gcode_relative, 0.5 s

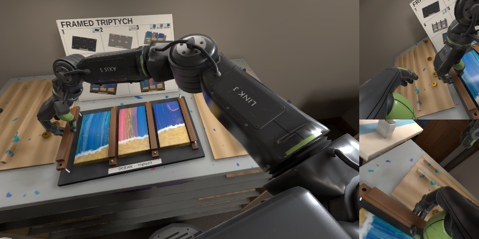R 521 179 69, 0 0 -100, 18 98 0, 15, tips 15 33 124, 24 62 125, 6 63 125, -10 43 56, -22 42 51. L 441 266 213, 1 0 -100, -100 1 -1, 96, tips 15 15 122, 21 -108 123, 4 -109 124, -12 -110 120, -28 -107 100. Base. Head -23 50. Camera 94 -27 496, 59 -25 -77, -38 -92 0

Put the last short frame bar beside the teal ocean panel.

T1 G91 G1 X-0.9 Y0.4 Z-12.4 A0.1 B0.5 C0.0 S0.3
